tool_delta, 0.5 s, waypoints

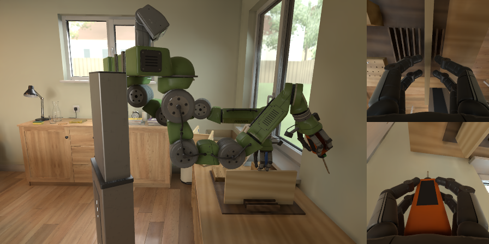R 528 260 786, 55 83 10, -17 -1 99, 29, tips 19 -22 145, 18 23 144, -18 26 146, -18 -25 146. L 392 421 973, 0 100 0, 1 0 -100, 23, tips 18 21 147, 18 -19 146, -18 -19 146, -18 19 146. Base. Camera 1362, 0 20 98, 100 -1 0

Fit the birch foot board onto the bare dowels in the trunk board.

R500500499500500500485t499534483i502451464m502450472r502550469 L499500508500500500503t500501500i500498501m500498501r500502501 B500500500
